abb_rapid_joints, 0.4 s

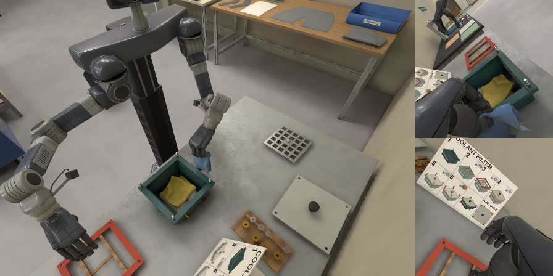R joints 96 78 -69 73 91 -68 -28, 430 -599 240, 9 0 -100, 100 1 9, 55, tips 15 12 124, 21 82 125, 4 82 125, -13 82 121, -28 84 109. L joints -21 39 -11 89 41 -99 -41, 414 -112 172, 0 -7 -100, 0 100 -7, 0, tips 16 -37 125, 24 -53 126, 4 -52 126, -13 -48 121, -28 -49 109. Torso joints 646. Base. Camera 850 -464 916, -47 44 -76, 73 68 -5
T_ROB_R: MoveAbsJ [95.6,78.3,-69.0,73.5,91.2,-68.4,-28.3], vmax, fine, tool0;
T_ROB_R: g_MoveTo 54.5;
T_ROB_R: Set_thumb [14.9,12.3,124.4];
T_ROB_R: Set_index [21.1,81.8,125.4];
T_ROB_R: Set_middle [3.9,81.8,125.5];
T_ROB_R: Set_ring [-12.6,82.2,121.4];
T_ROB_R: Set_little [-27.5,84.2,109.1];
T_ROB_L: MoveAbsJ [-21.5,39.4,-10.7,89.3,41.5,-99.4,-40.8], vmax, fine, tool0;
T_ROB_L: g_MoveTo 0.0;
T_ROB_L: Set_thumb [15.6,-37.5,125.2];
T_ROB_L: Set_index [23.7,-52.5,126.0];
T_ROB_L: Set_middle [4.1,-51.9,126.5];
T_ROB_L: Set_ring [-12.8,-47.5,121.3];
T_ROB_L: Set_little [-27.9,-48.7,108.8];
Set_torso [646.5];
Set_base [0.0,0.0,0.0];

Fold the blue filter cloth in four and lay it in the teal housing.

T_ROB_R: g_MoveTo 54.9;
T_ROB_R: Set_thumb [15.1,12.0,124.4];
T_ROB_R: Set_index [21.1,82.0,125.4];
T_ROB_R: Set_middle [3.9,82.0,125.5];
T_ROB_R: Set_ring [-12.6,82.4,121.4];
T_ROB_R: Set_little [-27.5,84.3,109.1];
T_ROB_L: MoveAbsJ [-24.2,39.2,-12.0,85.1,39.9,-94.2,-40.7], vmax, fine, tool0;
T_ROB_L: Set_thumb [17.6,-62.5,115.4];
T_ROB_L: Set_index [20.3,-38.7,120.0];
T_ROB_L: Set_middle [4.6,-44.2,122.8];
T_ROB_L: Set_ring [-12.7,-47.3,121.2];
T_ROB_L: Set_little [-27.8,-48.6,108.7];
